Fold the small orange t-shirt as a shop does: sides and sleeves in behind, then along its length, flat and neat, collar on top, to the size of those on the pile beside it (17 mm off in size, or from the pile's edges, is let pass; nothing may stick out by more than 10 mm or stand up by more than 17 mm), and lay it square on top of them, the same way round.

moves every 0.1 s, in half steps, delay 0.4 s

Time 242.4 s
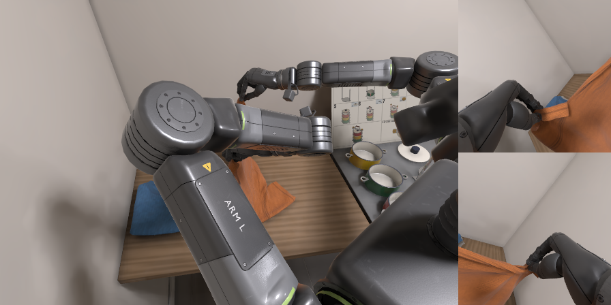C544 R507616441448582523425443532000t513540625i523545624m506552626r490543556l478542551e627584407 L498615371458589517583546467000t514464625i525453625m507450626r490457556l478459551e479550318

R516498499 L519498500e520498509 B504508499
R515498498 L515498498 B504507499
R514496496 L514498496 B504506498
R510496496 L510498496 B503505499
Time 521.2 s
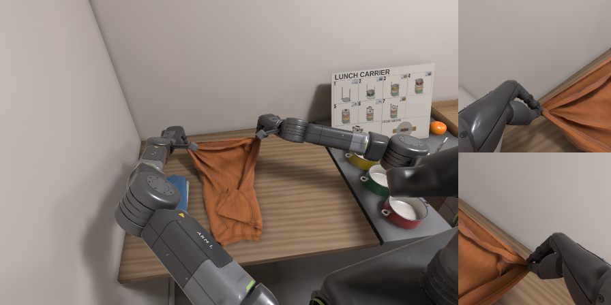C544 R524664447476592531472463589000t514540625i524547625m502548625r490543556l478542551e617631382 L451664437511591540499540409000t514457625i523454624m509447627r490457556l478458551e459600325

R522498475e525502499 L520496471500498500500 B514506499
R519498477 L519496474 B513505499
R517498478 L517500478 B511505500
R517496482 L515496482 B509504499
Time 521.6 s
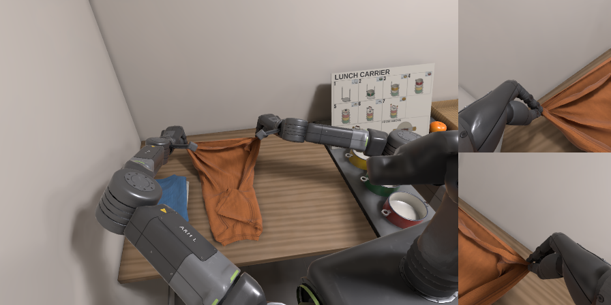C544 R524663447476592531471463588000t514540625i524547625m502548625r490543556l478542551e619631387 L451664437511591540499541409000t514457625i523454624m509447627r490457556l478458551e451597325

R514496484 L511496484 B507503499
R510496489 L509494488
R506498494 B502501500
L502496496
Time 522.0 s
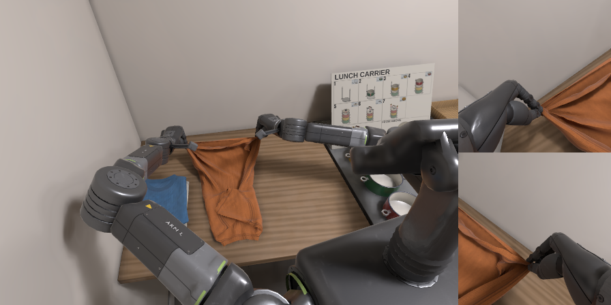C544 R523664448476592531472463589000t514540625i524547625m502548625r490543556l478542551e620632391 L451664437510591540500540409000t514457625i523454624m509447627r490457556l478458551e444596325

hold
hold
hold
hold
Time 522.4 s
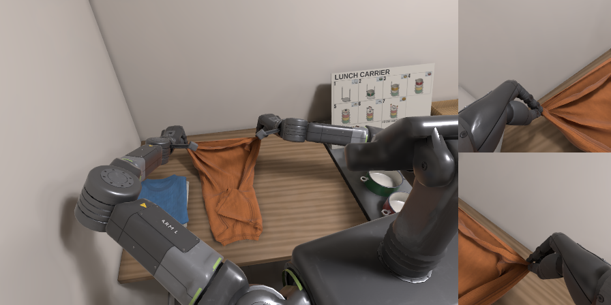C544 R524663448476592531472463589000t514540625i524547625m502548625r490543556l478542551e621632393 L451663437511591540500541409000t514457625i523454624m509447627r490457556l478458551e442595325

R503502501497500499500 L503500501498500501500
R501506502496500498500 L502504503494500501500
R499510506493500497500 L503508508490500504500
R500512507492500495500 L502510511488500503500e531486535
R501514509491502494500 L505508511489500502500e522498529
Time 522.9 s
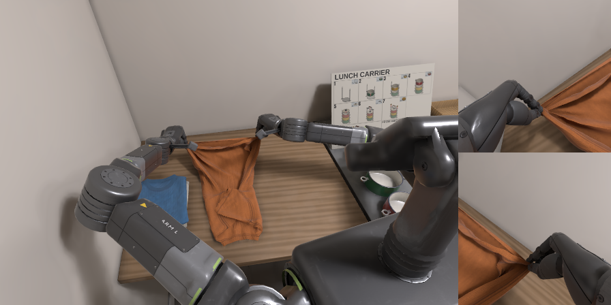C544 R524663448476592530472463589000t514540625i524547625m502548625r490543556l478542551e620632393 L451663437511591540500540409000t514457625i523454624m509447627r490457556l478458551e442595325

R501514506491502494500e487500501 L504510510488500503500e516508523
R499514506490500495500e482496502 L500516507486498504500e516512523
R498516508487500494500 L499518510483496503500e524512532
R499522510487500494500 L500522512483498503500
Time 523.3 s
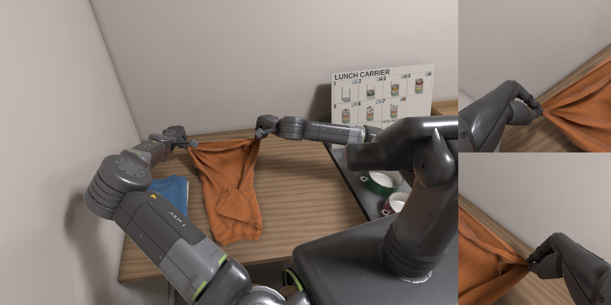C544 R523666449478594526471468590000t514540625i524547625m502548625r490543556l478542551e619632393 L451666438510593534499535406000t514457625i523455624m509447627r490457556l478458551e446593330

R499526510484500493500 L503524512480498503500
R501526509484500493500 L502526511480500503500
R500524507484500493500 L504524510482500502500
R500524507485500495500 L501524509484500501500e524534527
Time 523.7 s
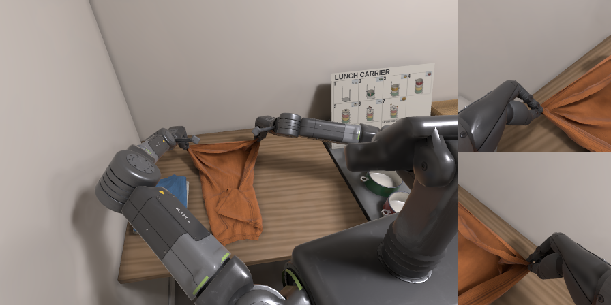C544 R523670450482597519470476593000t514540625i524547625m502548625r490543556l478542551e615631393 L451669440508596525500525403000t514456624i523455624m509446627r490457556l478458551e449594334

R499522506486500497500 L501522506484500501500e521538527
R500520504486500497500 L501522506485500502500m496515492e519542523
R502516503489500497500 L502518503487500501500
R502514503491500496500 L501516502488498500500
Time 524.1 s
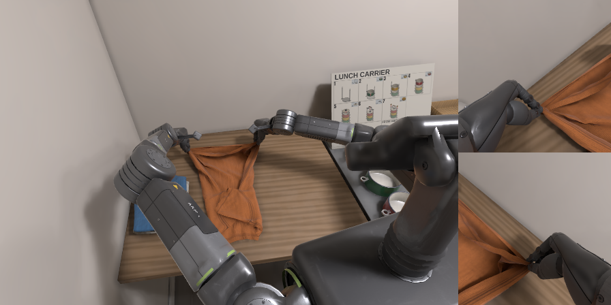C544 R523675452487599509470488594000t514540625i524547625m502548625r490543556l478542551e611631393 L451675442507599513499513401000t514456624i523455624m509446627r490457556l478458551e455597340

R501512502492500498500 L501512502491500501500i497507497
R501508502 L503508501496500500500
R502504499497500499500 L502504499497500499500
hold
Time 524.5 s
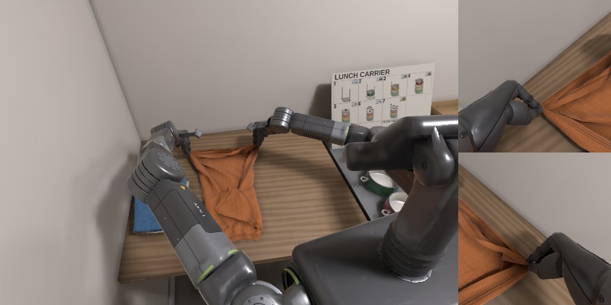C544 R522680453489599500469496595000t514540625i524547625m502548625r490543556l478542551e607632393 L451679443507600504499504400000t514456624i523455624m509446628r490457556l478458551e458604345

hold
hold
hold
hold
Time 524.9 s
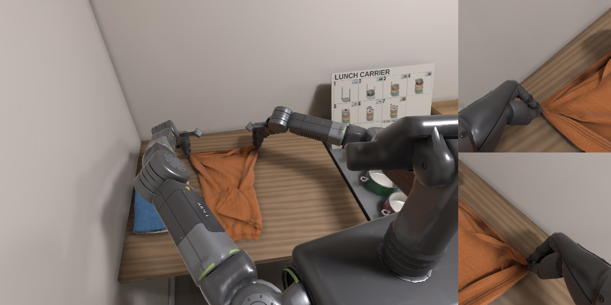C544 R522681453490599497469500595000t514540625i524547625m502548625r490543556l478542551e605632392 L451681443507600500499500400000t514456624i523454624m509446628r490457556l478458551e460607347

hold
R498490501
R496482500
R489474502503500501500
R488472503504500502500
R483472503
R480472503502498503500
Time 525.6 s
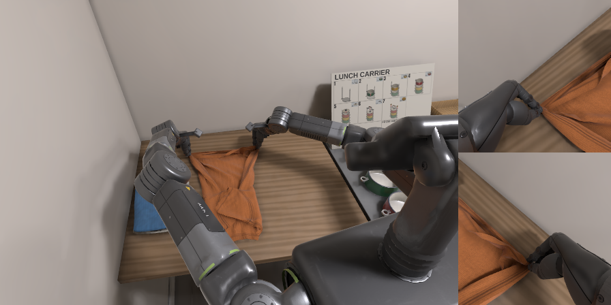C544 R522681453490599497469500595000t514540625i524547625m502548625r490543556l478542551e605632392 L451681443507600500499500400000t514456624i523454624m509446628r490457556l478458551e460608347

R473472502502498503500
R472476503504498502500
R467480504505498504500
R462482503503496505500
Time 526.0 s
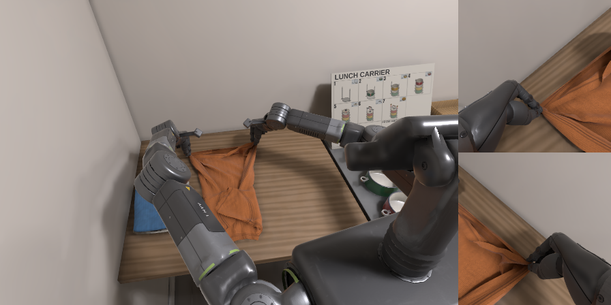C544 R519677454489599498469498595000t514540625i524547625m502548625r490543556l478542551e602630393 L451681443507600500499500400000t514456624i523454624m509446628r490457556l478458551e460608347

R457486503503496508500
R456488501501496506500
R456494501503496505500
R458500500503494505500
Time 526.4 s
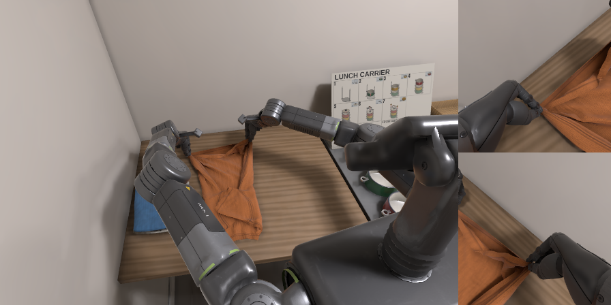C544 R514673455487599500468496595000t514540625i524547625m502548625r490543556l478542551e597628392 L451681443507600500499500400000t513456624i523454624m509446628r490457556l478458551e460608347

R461510501e450496484
R463518502502496503500e450492484
R468520501502496503500e451492481
R472520501e451500478
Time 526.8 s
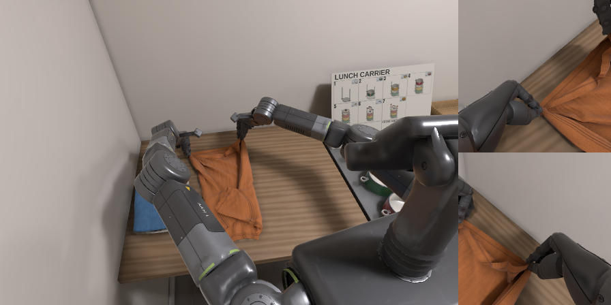C544 R505671456483599500466494594000t514540625i524547625m502548625r490543556l478542551e589627390 L451681443507600500499500400000t513456624i523454624m509446628r490457556l478458551e460608347

R479520501501498502500
R483522499
R488520500
R492516498
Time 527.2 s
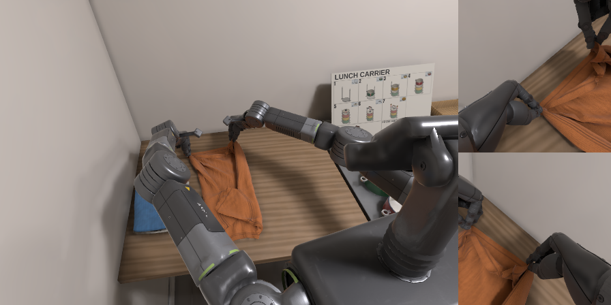C544 R498674456482598501463492593000t514540625i524547625m502548625r490543556l478542551e581626387 L451681443507600500499500400000t513456624i523454624m509446628r490457556l478458551e460608347

R499510498
hold
hold
hold
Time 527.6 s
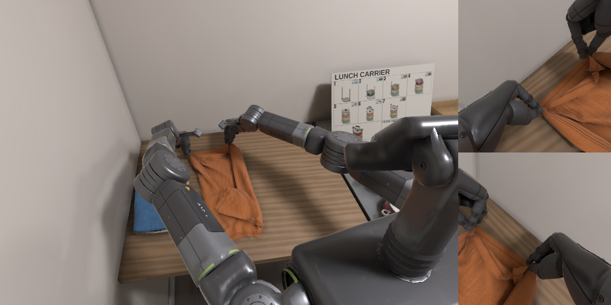C544 R493678457481598501462491592000t514540625i524547625m502548625r490543556l478542551e573627383 L451681443507600500499500400000t513456624i523454624m509446628r490457556l478458551e460608347

hold
hold
R506498494
hold
R506498494
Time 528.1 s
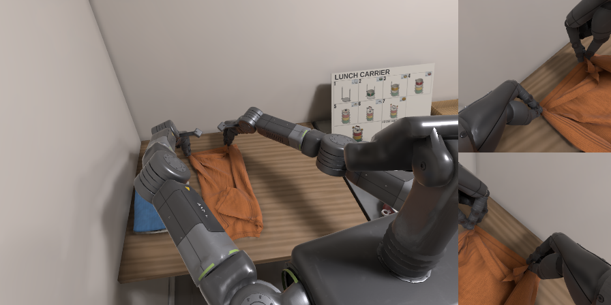C544 R492680457481598501462491592000t514540625i524547625m502548625r490543556l478542551e570628381 L451681443507600500499500400000t513456624i523454624m509446628r490457556l478458551e460607347

hold
hold
R504496495
hold
R502498496
